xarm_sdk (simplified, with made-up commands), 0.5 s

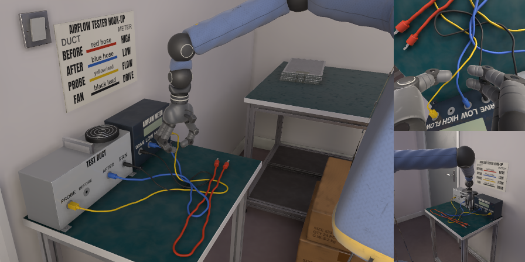R 809 -132 88, 4 2 -100, 22 97 3, 29, tips 0 -27 159, 15 25 160, -15 25 160. Camera 17 696 685, 59 -69 -42, -76 -65 1
arm.set_servo_cartesian([809.2, -132.0, 87.9, 178.3, 2.2, 167.1])
arm.set_gripper_position(162)
arm.move_thumb(0.0, -26.6, 158.6)
arm.move_index(15.2, 24.9, 160.3)
arm.move_middle(-15.2, 25.1, 160.2)

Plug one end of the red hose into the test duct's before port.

arm.set_servo_cartesian([752.2, -188.2, 87.8, 178.7, 2.4, 146.5])
arm.move_thumb(0.0, -27.1, 158.5)
arm.move_index(15.2, 25.2, 160.5)
arm.move_middle(-15.2, 25.0, 160.2)
